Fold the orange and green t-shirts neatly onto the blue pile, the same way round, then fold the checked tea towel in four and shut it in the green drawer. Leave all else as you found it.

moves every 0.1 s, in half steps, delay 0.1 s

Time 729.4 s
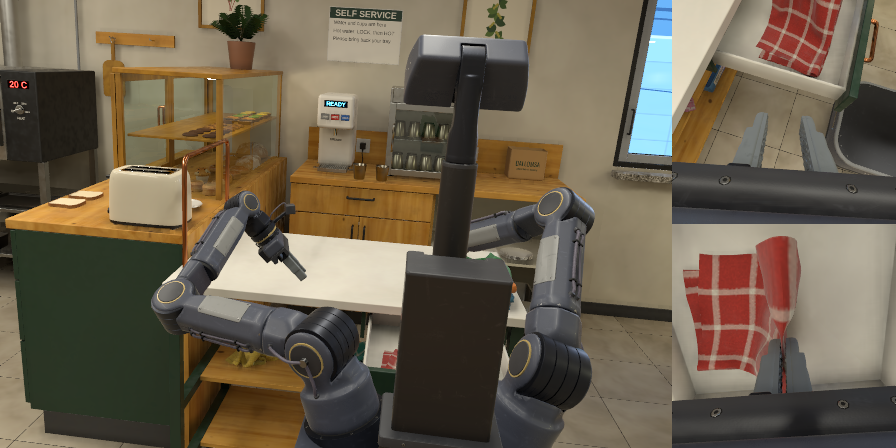C515 R580662603501600507599500487003e619568542 L486632605567574507511500401030e424627536

R535510493e526504495
R533510495
R530508496
R526506495
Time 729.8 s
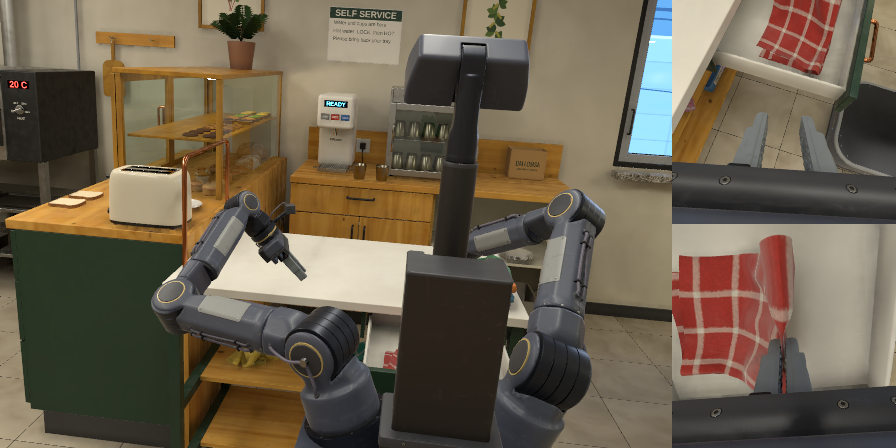C515 R587664602501600507599500487003e625568541 L486632605567574507511500401030e424626536

R524506495
R524506496
R524506496
R523506494
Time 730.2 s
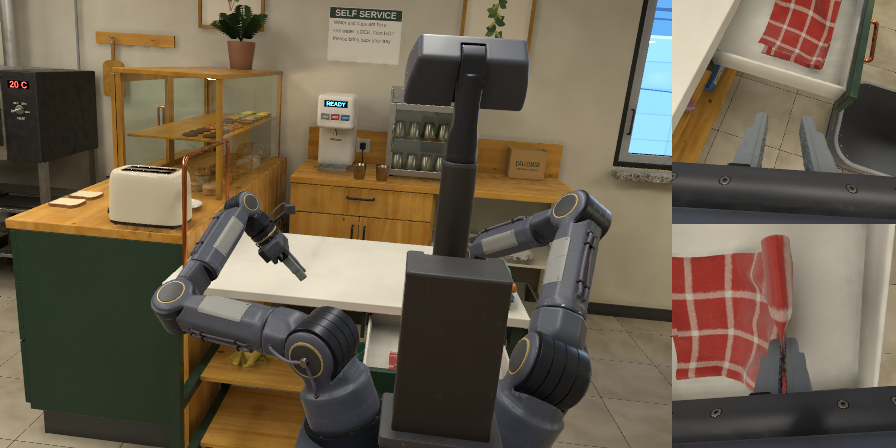C515 R592666602501600507599500487003e627568540 L486632605567574507511500401030e424626536

R514504496
hold
hold
R501498498
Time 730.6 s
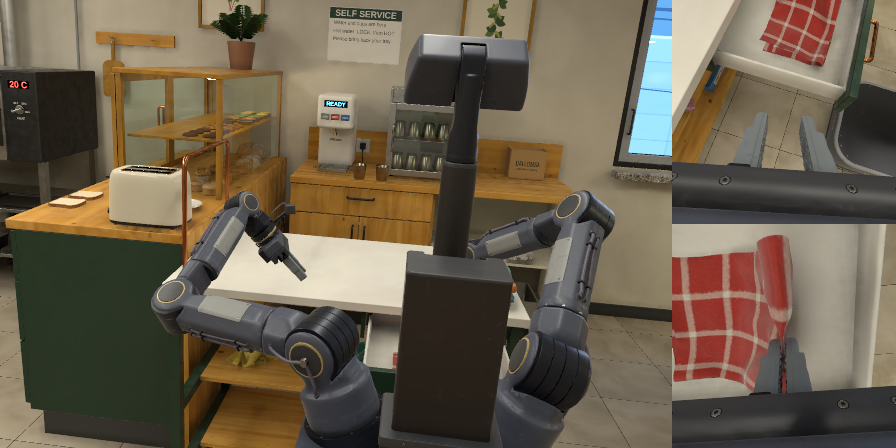C515 R594667602501600507599500487003e628569539 L486632605567574507511500401030e424626536

hold
hold
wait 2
R507508498501500504500
R513520498502500509500
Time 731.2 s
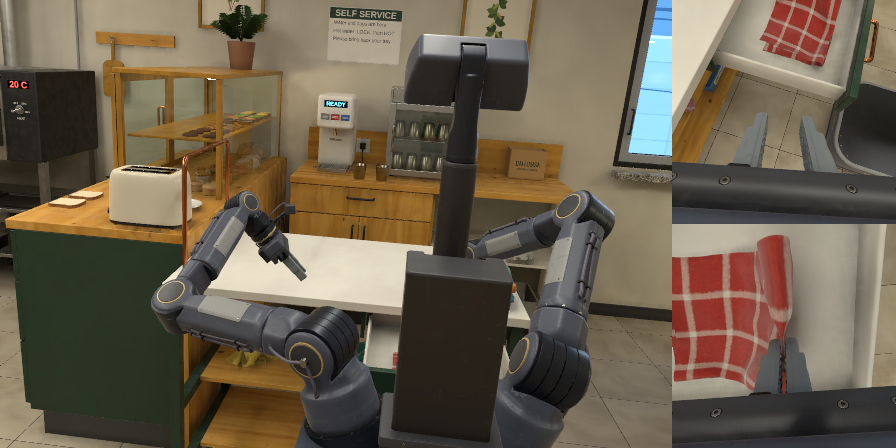C515 R594667602501600507599500487003e629569539 L486632605567574507511500401030e424626536

R516524496502500509500
R514524496502498509500
R514522496502498509500
R515522498502500509500
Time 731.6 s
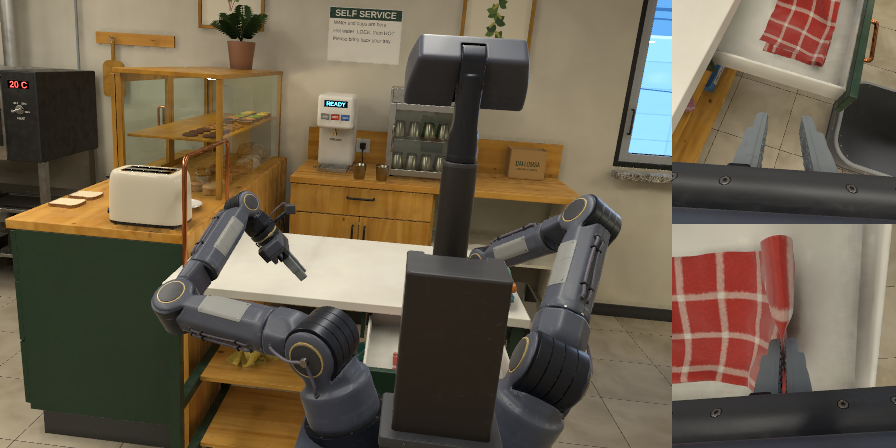C515 R597672601495600508599506488003e632571539 L486632605567574507511500401030e424626536

R513524498502500509500
R511528497502500509500
R509526498502500509500
R509526498502500509500
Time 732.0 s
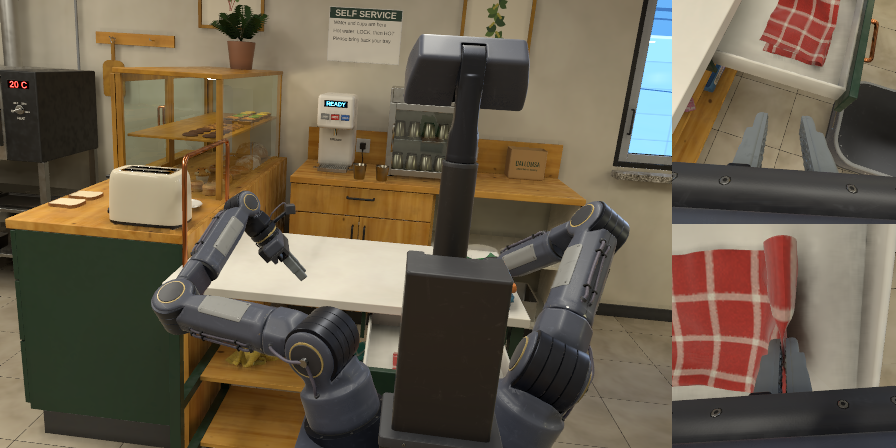C515 R600677601488599509598513488003e637574539 L486632605567574507511500401030e424626536

R509528496502500507500
R511528497500498506500
R507524498500498506500
R505520497501500504500
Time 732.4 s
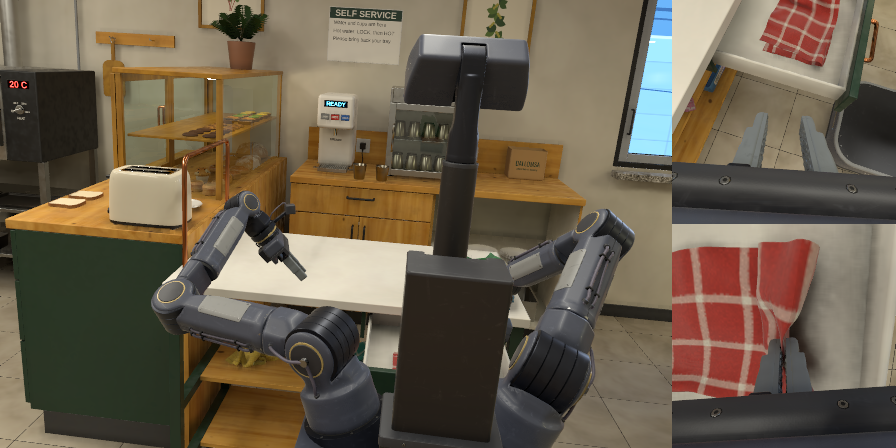C515 R602684601482598509598519489003e641579540 L486632605567574507511500401030e424626536

R505518497501500504500
R505520497501500504500
R504520499501500504500
R503518497501500504500
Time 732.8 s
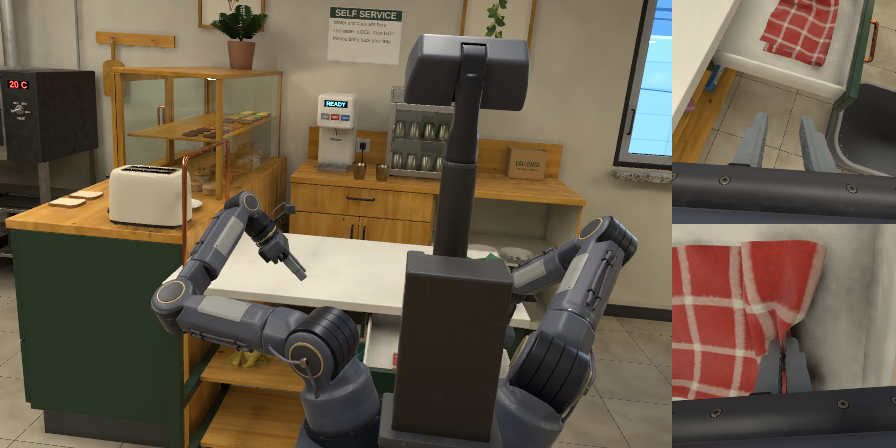C515 R602688601479597510597522489003e643582541 L486632605567574507511500401030e424626536

R503512497
R502506499
hold
hold
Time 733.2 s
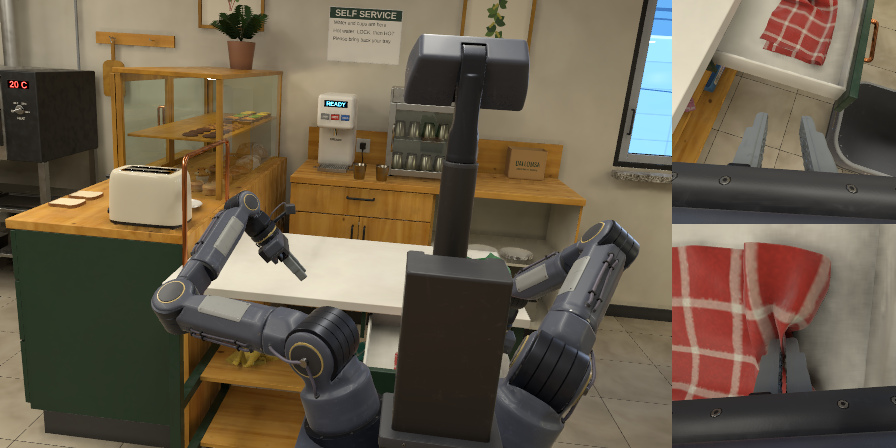C515 R603690601477597510596524489003e644584541 L486632605567574507511500401030e424626536

R503498497
R507494496
R509492496
R509490496
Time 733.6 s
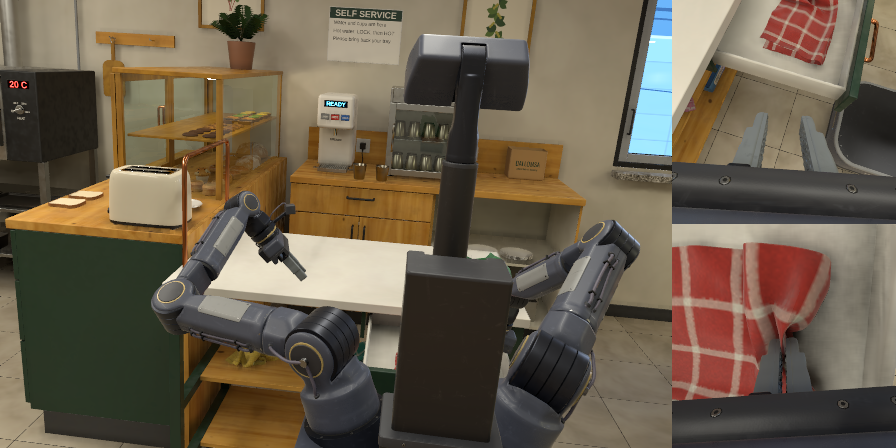C515 R603690600477597510596524489003e645583540 L486632605567574507511500401030e424627536

R511494497
R516498496e514508494
R520500497e516510494
R518502497e509506496
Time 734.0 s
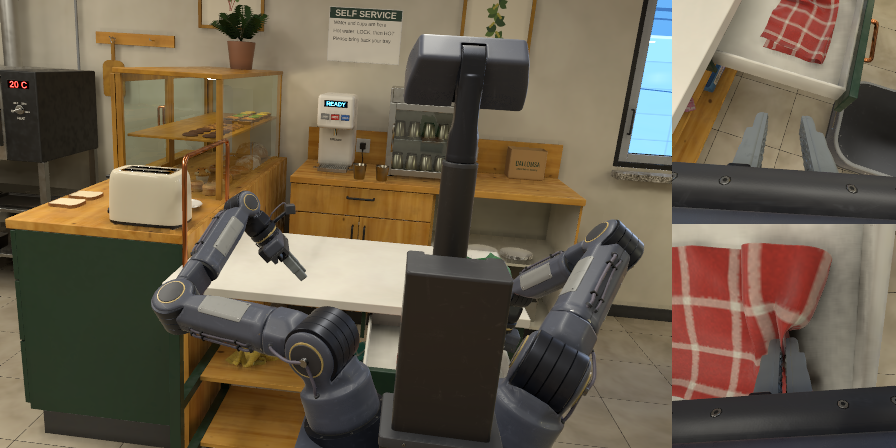C515 R605689600477597510597524489003e646583539 L486632605567574507511500401030e424627536

hold
R504500499
R502498499
hold
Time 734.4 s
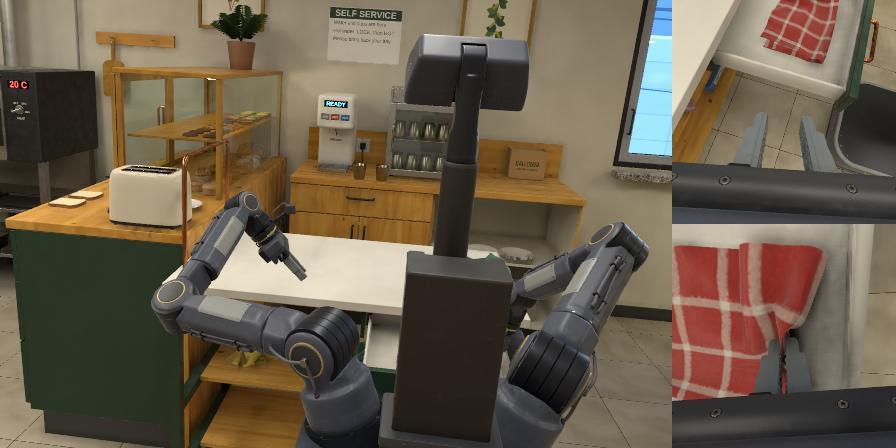C515 R608689600477597510597524489003e648584538 L486632605567574507511500401030e424626536

hold
R500498500500500500506
hold
hold
R501500498
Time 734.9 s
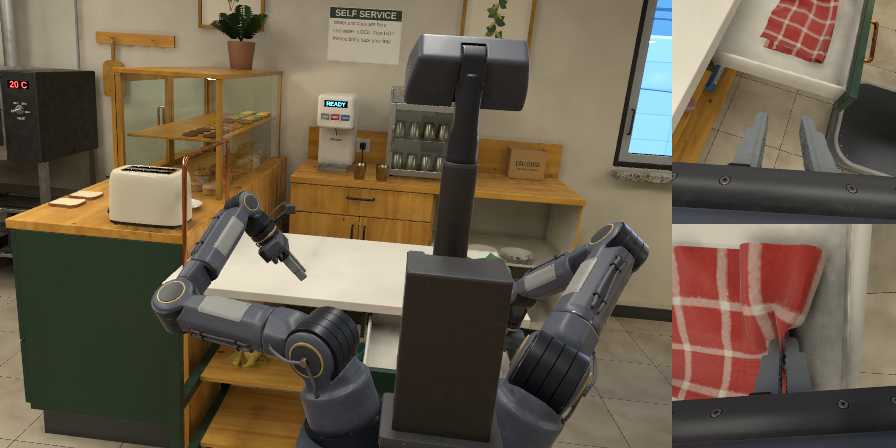C515 R608689600477597510597524489009e648584538 L486632605567574507511500401030e424626536

hold
hold
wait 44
R501498498500500500508
hold
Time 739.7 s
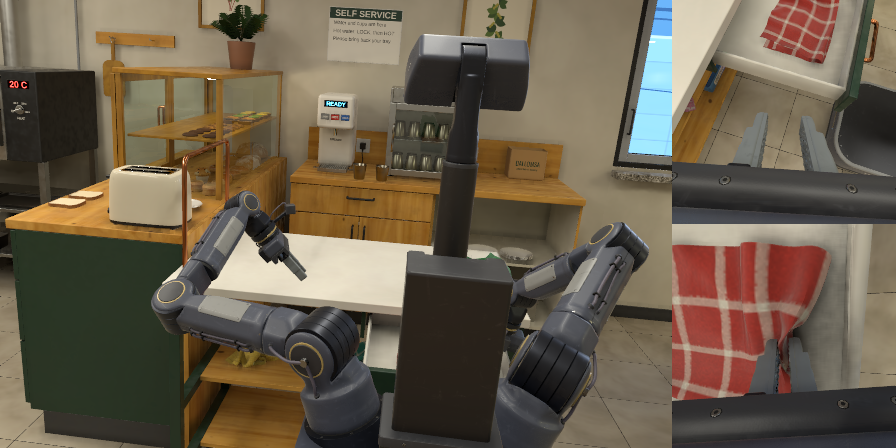C515 R608689600477597510597524489009e648584538 L486632605567574507511500401030e424626536

hold
hold
R501500498502500501509
hold
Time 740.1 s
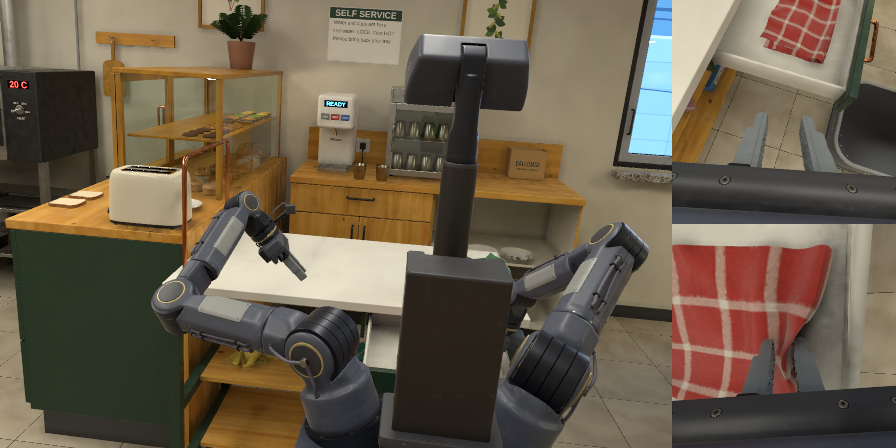C515 R608689600477597510597524489026e648584538 L486632605567574507511500401030e424626536

R501498498500500500500
hold
hold
R504492499
R507480498
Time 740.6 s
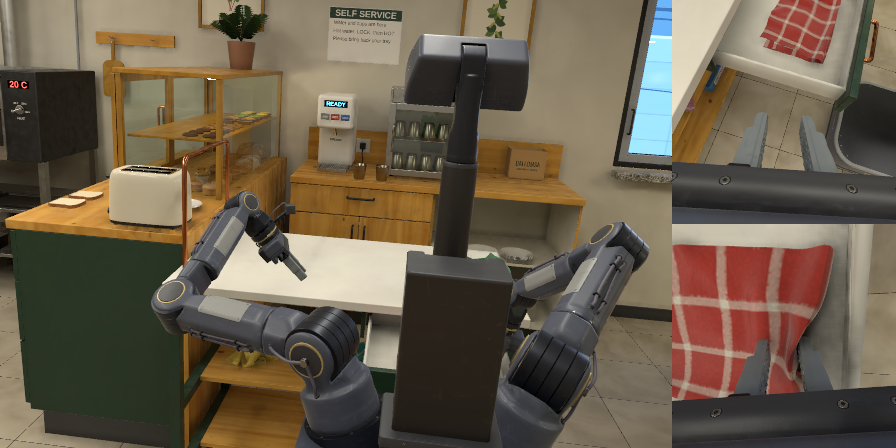C515 R608689600477597510597524489026e648583538 L486632605567574507511500401030e424626536

R509474498
R507474496
R509474496
R509472498
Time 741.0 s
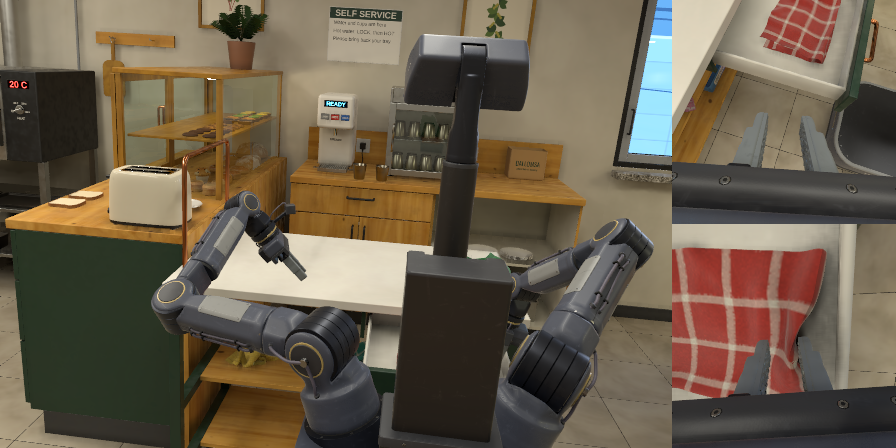C515 R609684599477597510597524489026e648581536 L486632605567574507511500401030e424626536

R509472498
R507474496
R498468493498500499500
R486458490495500496500
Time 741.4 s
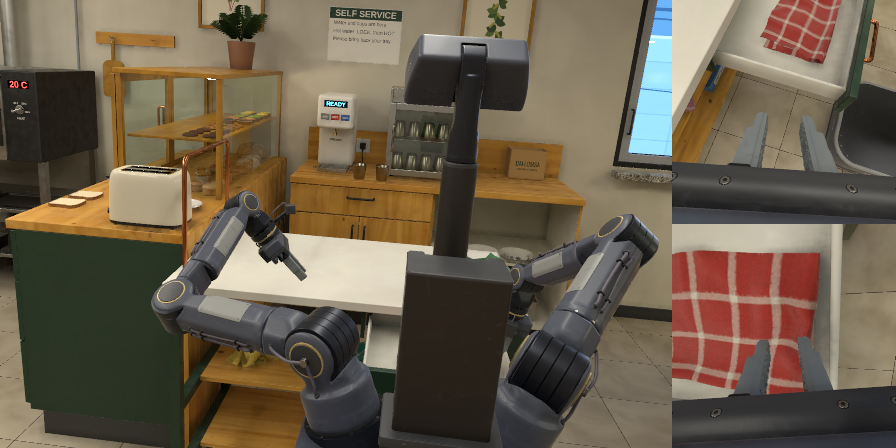C515 R611678599477597510597524489026e649578533 L486632605567574507511500401030e424626536

R479450488495500494500
R477450487496500493500
R477452487493500494500
R477452487493500494500
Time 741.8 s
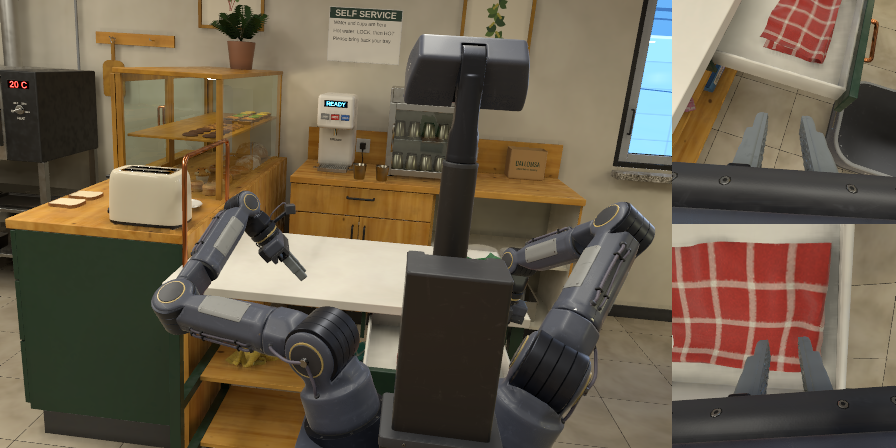C515 R606668597482598506597519488026e644572531 L486632605567574507511500401030e424626536

R477450487495500494500
R479452488495500494500
R484466489
R495486494499500498500
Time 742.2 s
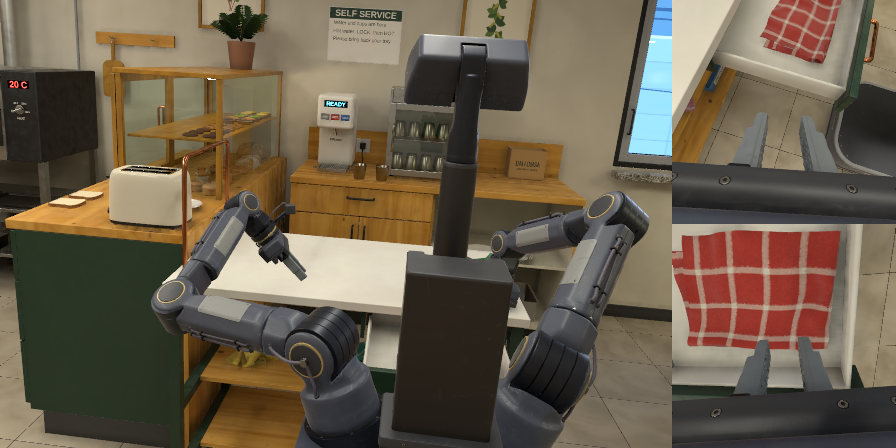C515 R601657594486599502598514487026e639565528 L486632605567574507511500401030e424626536

R501498498
hold
R501500498499500502497 L502498499500500500497
R494506498501500504500 L522508502501502504500
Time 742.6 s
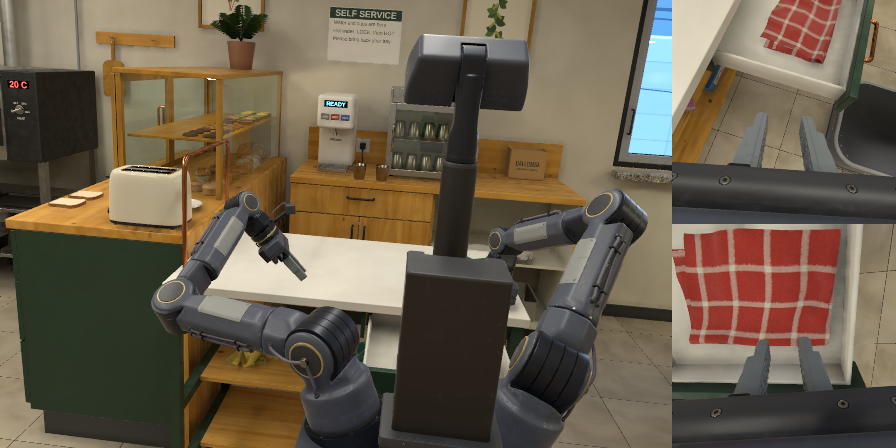C515 R601657594487599502598514487026e638565528 L486632605567574507511500401030e424626536

R484516499502500507500e507514510 L550524508500502508500
R475522499502500507500e509516513 L566534511499502510500
R473522500504500509495 L568536511499502510493
R475520501504500509500 L566534511499502510500e523504536
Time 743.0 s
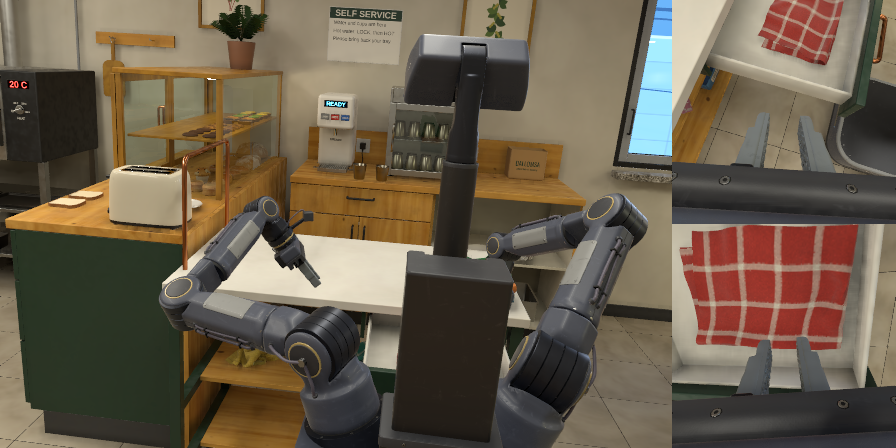C515 R597660595482598503598518488018e640567530 L497638607562578506509500400021e427626540

R475522499502500509497 L568536511499502510497e531504544
R475520499504500509500 L569536512499502510500e533502545
R475522499504500509500 L568536509501502511497e533496543
R473522499502500509500 L568536511501502513500e537500544
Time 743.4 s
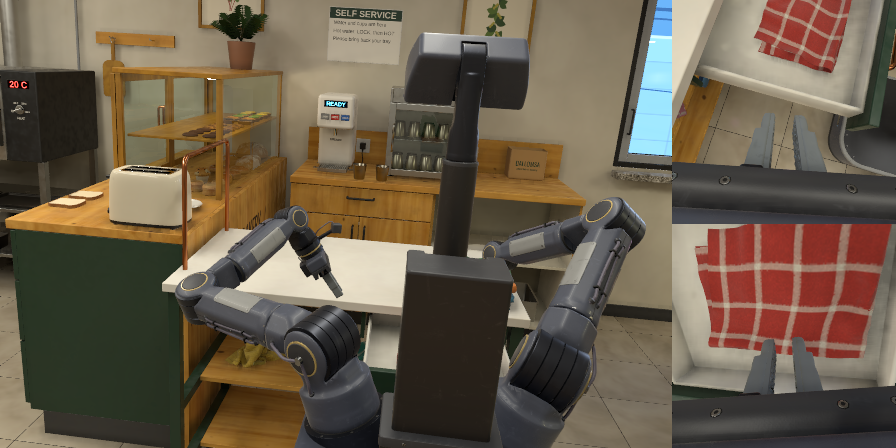C515 R591666595475597506596525488015e640570533 L511647609556583504508500400014e433627549

R473518500504500509495 L568532511499502510496
R473522500504500509500 L569536512499502510500
R475522499504500509500 L568536511501502511500
R475520499504500509500 L557536510500502508500e543504537
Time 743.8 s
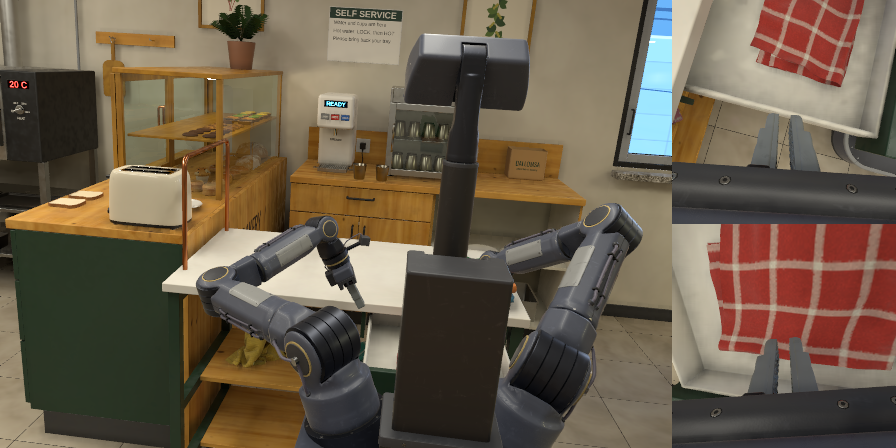C515 R585670596469595507594532488010e641573535 L526654612549587503506500400010e442626558

R477518500502498509500 L545540509500502506500e537518529
R479516500502498507500 L536540506500502506500
R479518500504500507497 L536540506500502506503
R479518500504500507500 L536542506501500504503
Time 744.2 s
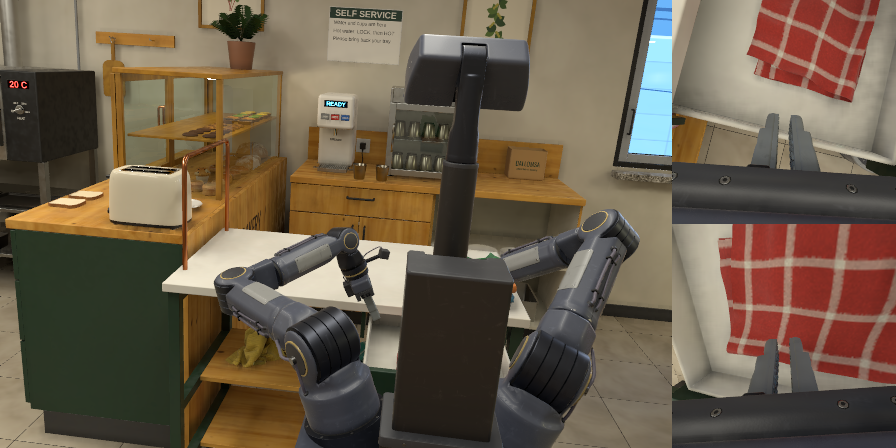C515 R580675596463592509592538490010e642577538 L536664614544590502504500400010e450628565

R479518500502500507500 L538542507501500504497
R477518500502500507500 L538542507501502504500e536518521
R477516500502500509490 L537540509501502504492e536522519
R480516498502500509500 L536542506500502506500e540520520
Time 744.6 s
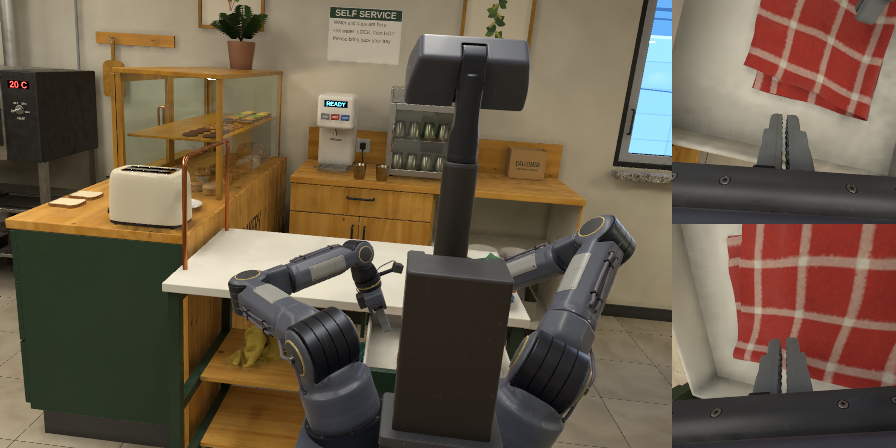C515 R575679596458590511590543491000e642581541 L545673616541591501503500400000e457631569

R479518500504500507500 L536540506500500506500
R477518500504500507500 L538542507500500506500
R477516500502500507500 L537540509501502504500
R486512498501500504500 L526528503
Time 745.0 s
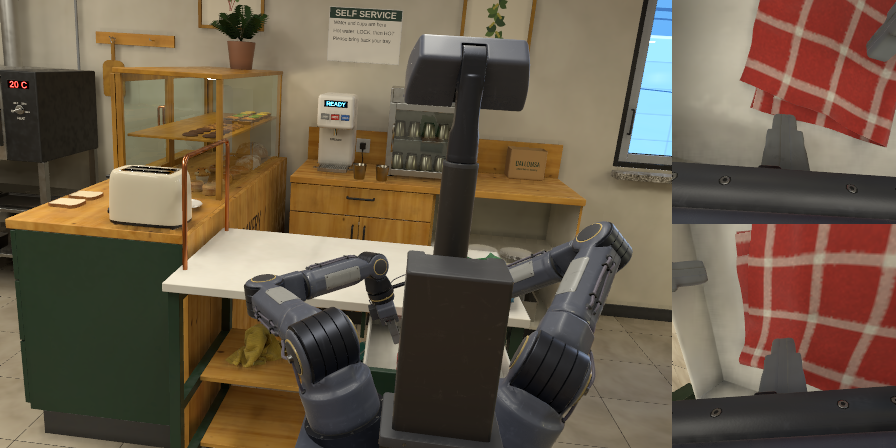C515 R570683597453587512587548492000e642585543 L553683618537593501502500400000e465634573

R494504498 L510512501
hold
hold
hold
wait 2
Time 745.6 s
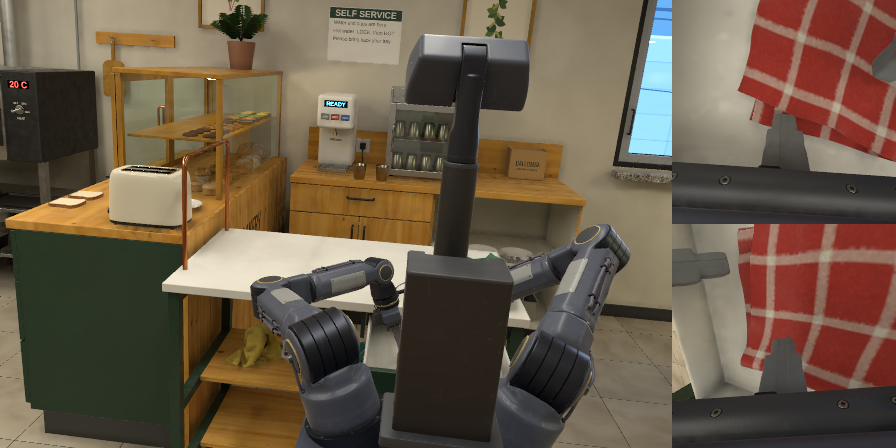C515 R569684597452587513587549492000e642587544 L555686618536593501502500400000e469635574

L498498499
hold
L499498498
hold
hold
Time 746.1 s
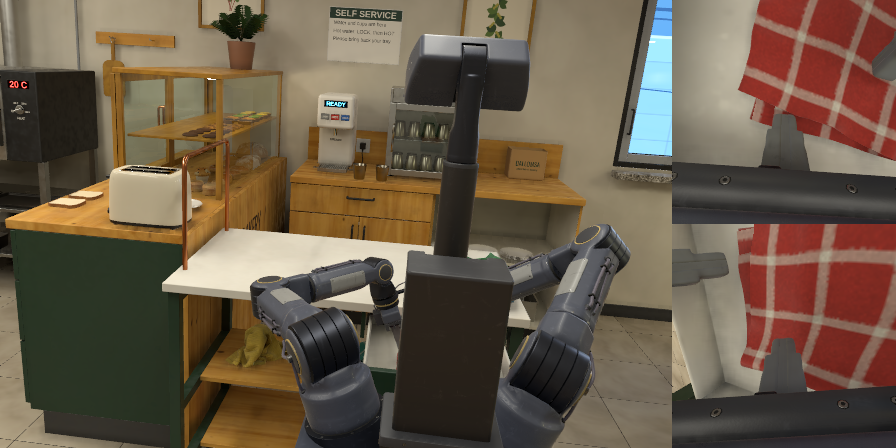C515 R569684597452587513587549492000e642587544 L555685618536593501502500400000e468635574

R498508501 L501508498
R495518503 L503516497
R493522502 L503520497
R496518501 L503520497e506516500
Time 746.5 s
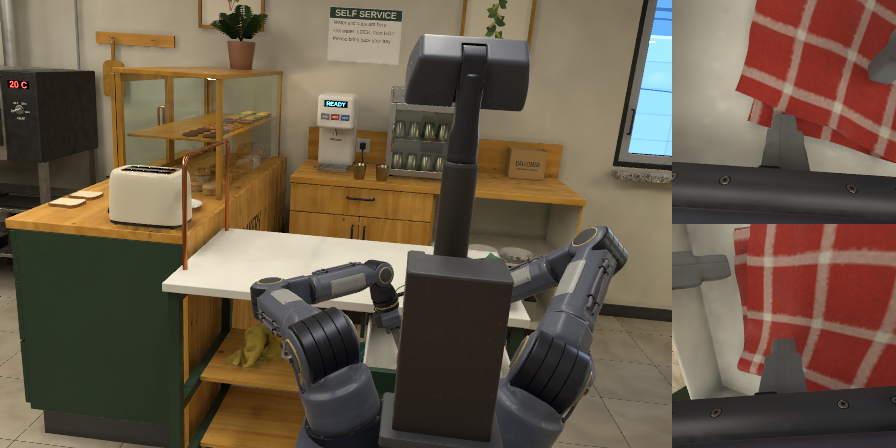C515 R568687597452587512587549492000e641588546 L555688618536593501502500400000e469636574

R498514499 L501516498e506516500
R498508499 L501508498
R498506499 L501506498
R500506500 L501506498
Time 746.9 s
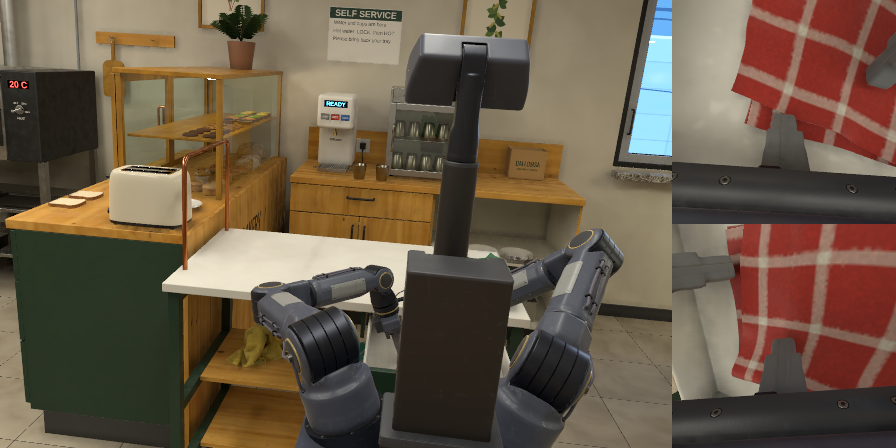C515 R568690598452587513587549492000e641590547 L555691618536593501502500400000e469639574

R501506498 L501506498
R499506498 L501504498
L501502498
hold
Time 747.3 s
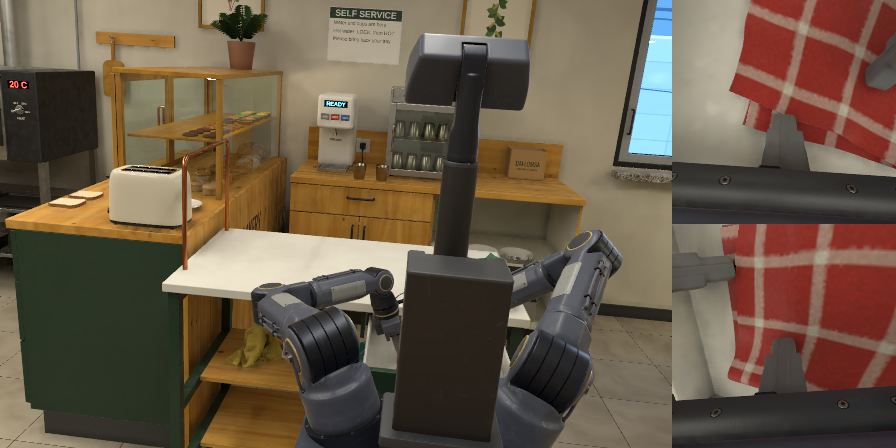C515 R568691597452587512587549492000e640591548 L555692618536593501502500400000e469639574

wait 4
R498498499
hold
hold
R501500498
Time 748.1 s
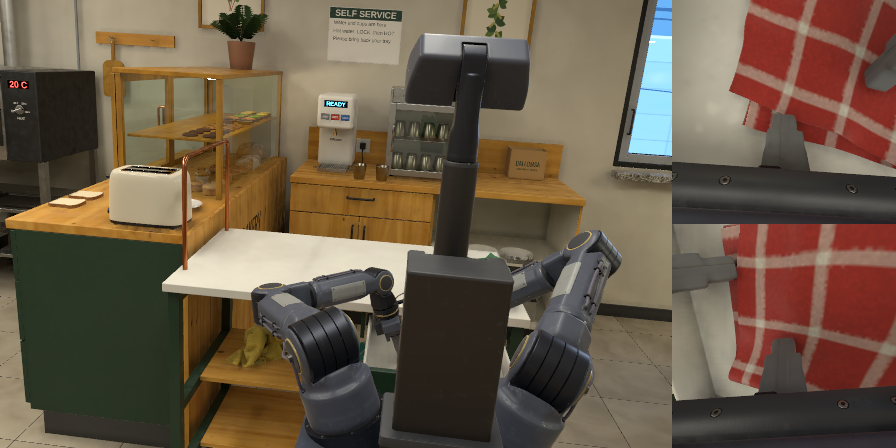C515 R567691598452587513587549492000e640591548 L555693618536593501502500400000e469639574

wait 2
R501500498 L500502500
R499502496
R498502493 L501500498
R498500491
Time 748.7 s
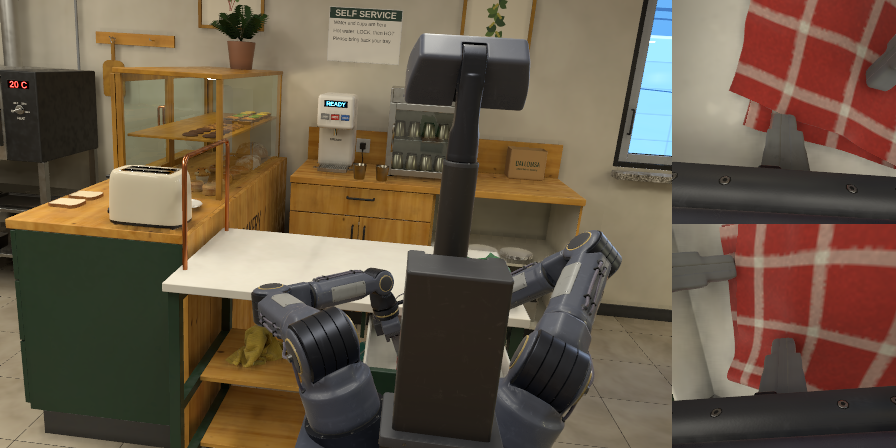C515 R567692597452587513587549492000e640591548 L555693618536593501502500400000e469640574

R499498489
R499498489
R497498489
R497498489
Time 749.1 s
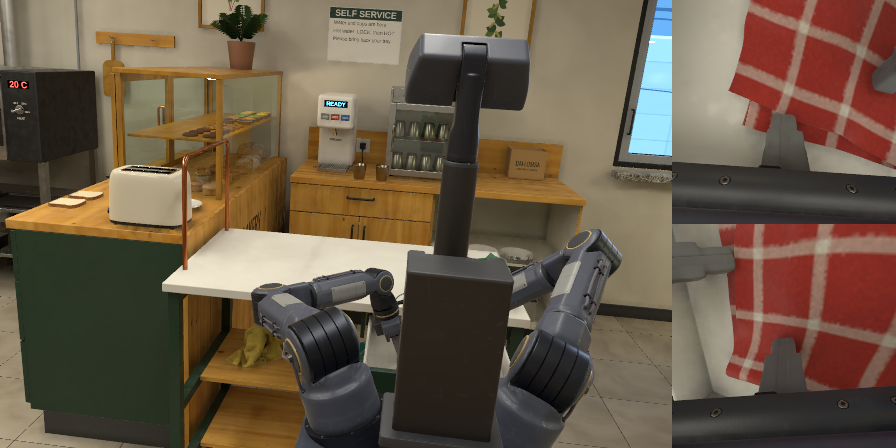C515 R567692595452587513587549492000e640590548 L555693618536593501502500400000e469640574

R499498489
R499500489
R499500489
R498498493
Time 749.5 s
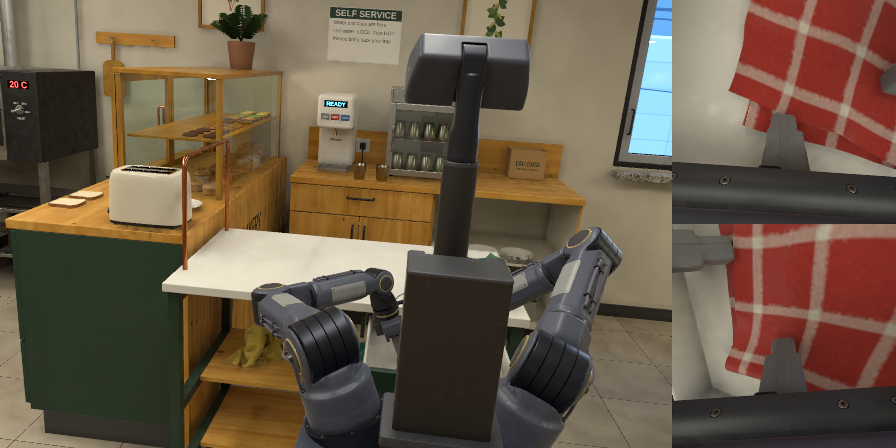C515 R567692594452587513587549492000e640589548 L555693618536593501502500400000e469640574

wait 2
R501498498
hold
R500500500
R500502500 L499500498
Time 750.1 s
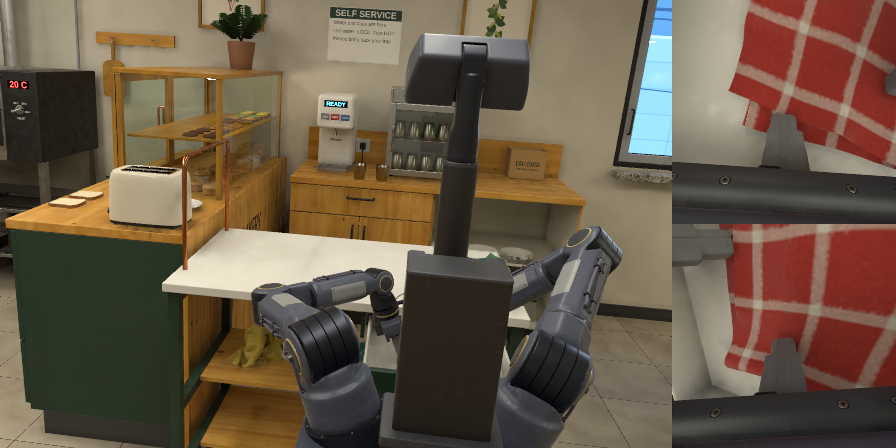C515 R566692593452587513587549492000e640589548 L555693618536593501502500400000e469640574

R499504502 L499502498
R501504502 L501504498
hold
R500502500 L501504498499500502500
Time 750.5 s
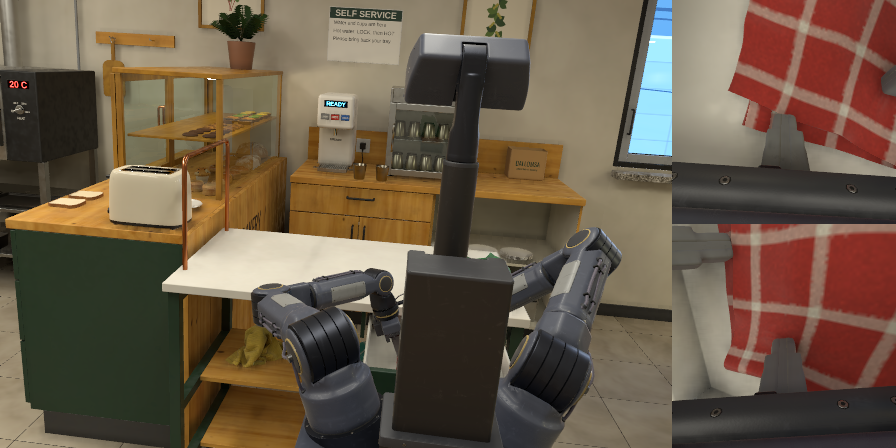C515 R566693593452587513586550492000e640590548 L555693618536593501502501400000e469640574

hold
hold
R499502496
R500502492
R499502489
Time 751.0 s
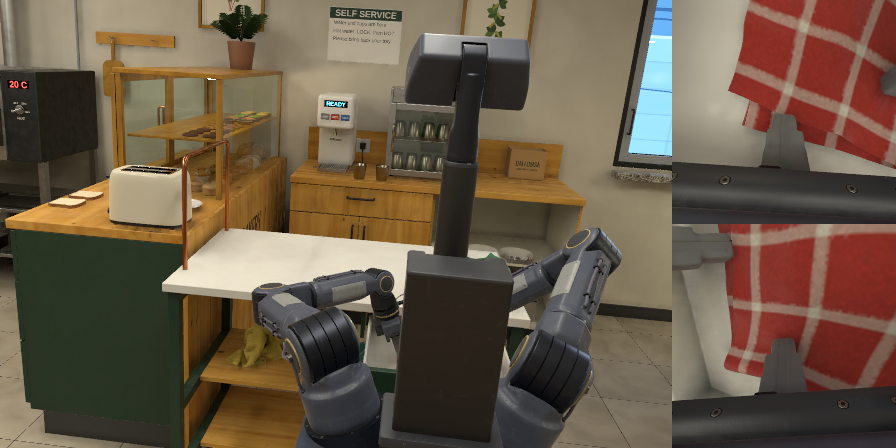C515 R566693593452587513586550492000e640590548 L555693618536593501502500400000e469639574

R497502489
R498502487
R499502487
R499502487
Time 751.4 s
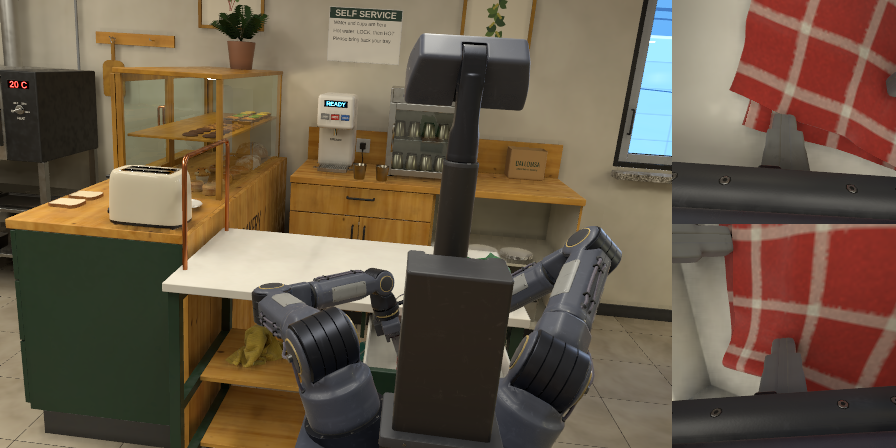C515 R566693592452587513586550492000e639589548 L555693618536593501502500400000e469639574

R499502487
R499502487
R499502487
R498502491
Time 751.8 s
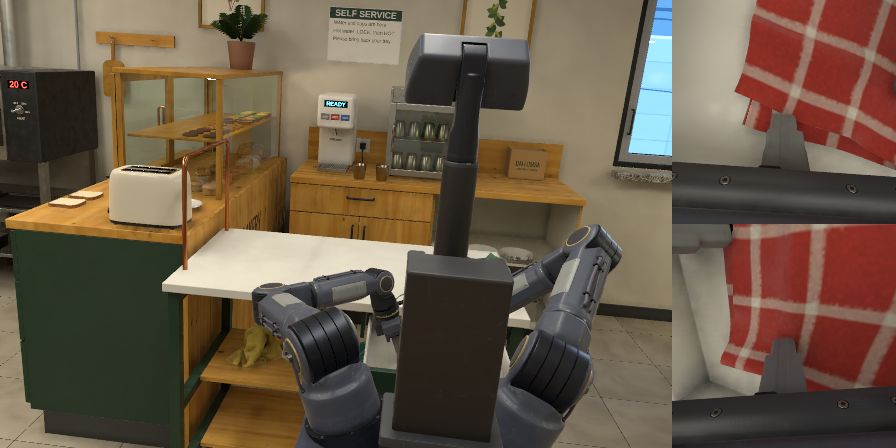C515 R566693590452586513586550492000e639588547 L555693618536593501502500400000e469639574

hold
hold
R498502491
R498502487
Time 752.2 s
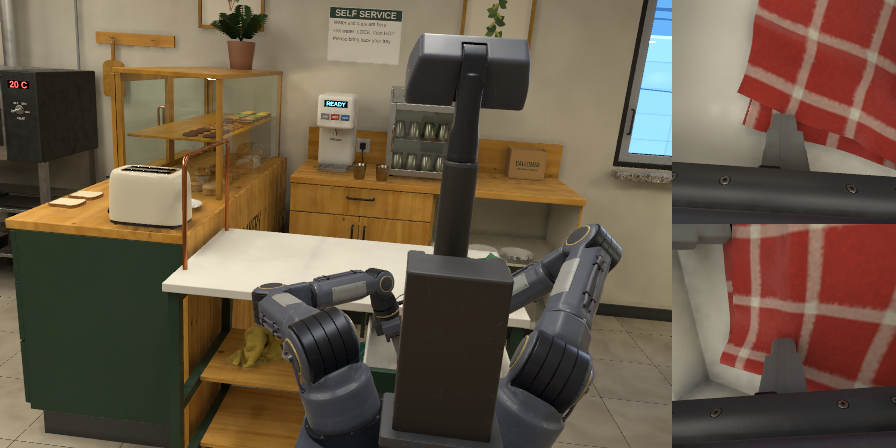C515 R566693589452587513586550492000e639588547 L555693618536593501502500400000e469639574

R498502487
R499502487
R499502487
R498502487
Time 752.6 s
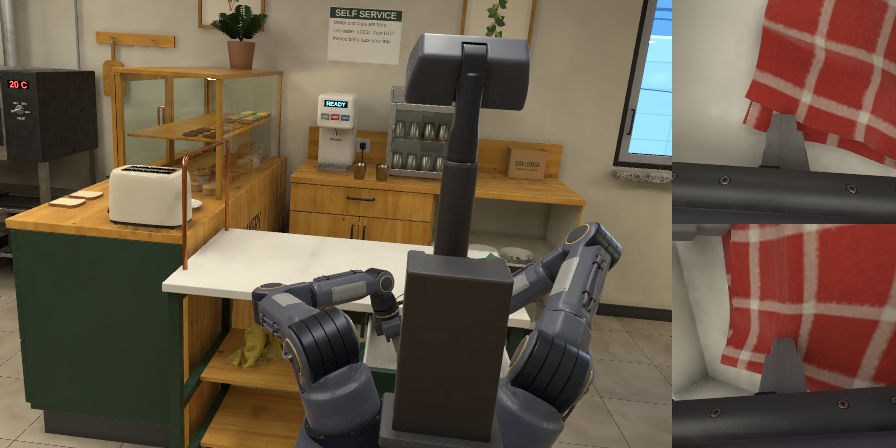C515 R565693588452586513586550492000e639587547 L555693618536593501502500400000e469639574

hold
hold
hold
R504492495 L498494499
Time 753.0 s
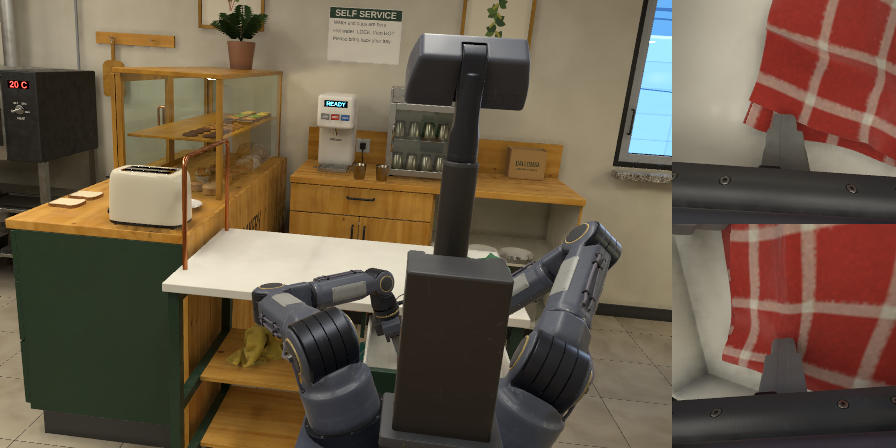C515 R565693587452586513586550492000e638586547 L555693618536593501502500400000e469639574

R506484495 L498486499
R504478499 L499478498
R504474499 L496474499
R519466499499500496500e510482480 L488468499501498498500e488494497
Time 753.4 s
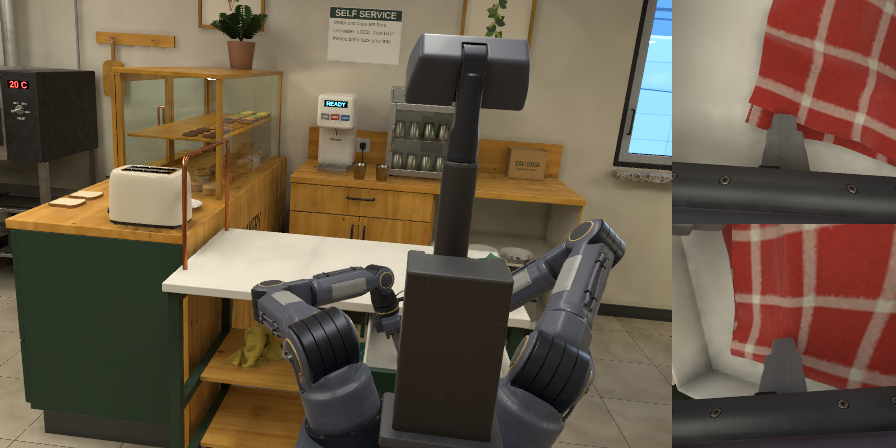C515 R566688587452587513587549492000e640583544 L555689618536593501502500400000e469637574

R532456499497500489500e506468473 L478462496
R536450498498500485500 L473458494501498498500
R536450498496500484500 L474458495501498496500
R538452498496500486500 L474458497
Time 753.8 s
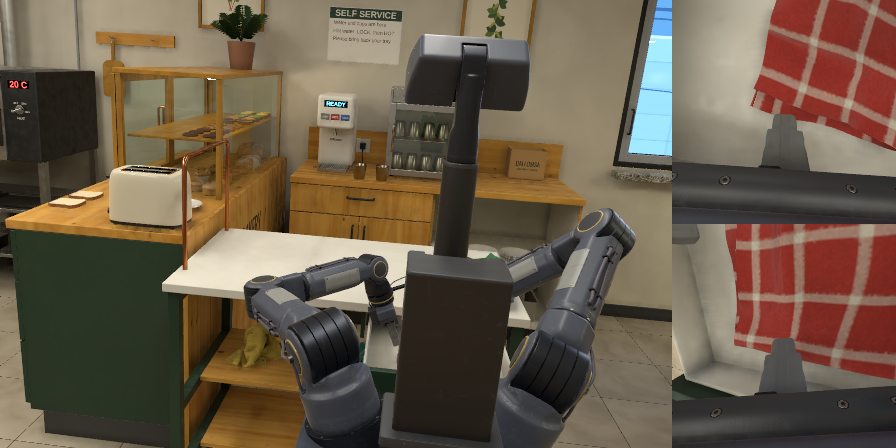C515 R573680586459591511590542491000e640577539 L550682617537593502503500400000e465635573

R537452500496500486500 L474458495499500498500
R538452498496502486500 L474458495499498498500e478488490
R536452498498502485500 L476458495e482492491
R535450500498500485500 L474458495501498498500
